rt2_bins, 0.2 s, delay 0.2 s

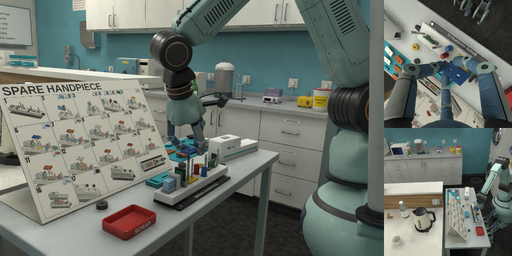R 317 185 116, -2 -40 -92, -1 92 -40, 21, tips 0 -14 143, 21 7 145, -20 5 145. Base. Camera -75 800 327, 53 -82 -22, -83 -55 4

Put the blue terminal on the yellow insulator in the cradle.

0 128 128 126 128 128 128 244 128 128 128 128 128 128 128 128 128 128 128 128
